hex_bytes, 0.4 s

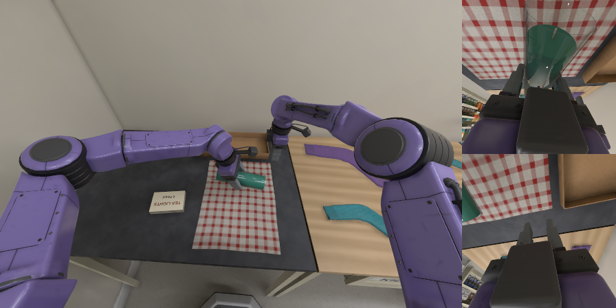R 177 516 497, 0 100 -1, 8 1 100, 31. L 31 530 386, 35 93 5, 21 -13 97, 59. Base. Head 4 46. Camera 616, 0 72 69, 100 0 0

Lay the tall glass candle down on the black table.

800800800800800800AB186776697089E7746887BB800800800800800
